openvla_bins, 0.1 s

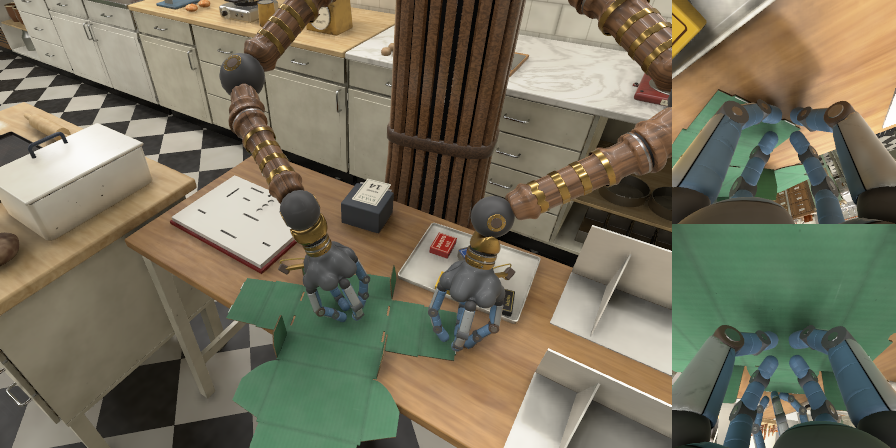R 32 197 1062, 37 80 47, 80 -53 27, 29, tips 0 -24 179, 23 -1 178, 0 24 179, -25 0 179. L 264 247 997, -16 93 34, 96 23 -19, 30, tips 0 25 179, 22 5 177, 0 -25 179, -25 0 179. Base. Camera 863, -3 -76 -65

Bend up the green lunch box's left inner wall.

128 128 128 128 128 128 51 128 128 128 129 128 129 128 128 128 128 128 128 128 128 128 131 125 134 40 128 128 128 129 127 128 128 128 128 128 128 128 128 128 128
